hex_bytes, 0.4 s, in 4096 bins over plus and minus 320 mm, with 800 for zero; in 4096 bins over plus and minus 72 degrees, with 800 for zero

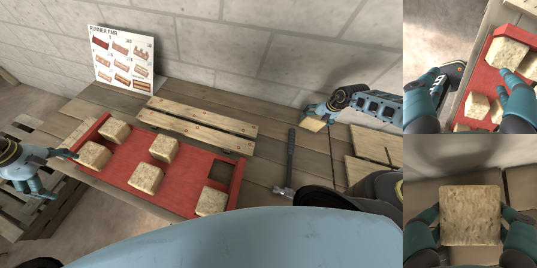R 557 561 453, 17 94 30, 87 0 -49, 84, tips 19 -50 131, 19 50 131, -19 50 131, -19 -50 131. L -421 425 130, 0 100 0, 4 0 100, 103, tips 19 59 131, 19 -59 131, -19 -59 131, -19 59 131. Base. Head -13 57. Camera 583, 0 84 54, 100 0 0

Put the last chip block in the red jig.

84780174580080080062F8008008008008008008008008008008008007FE8027FF800800800155800800800800800800800800800800800800800800800800800
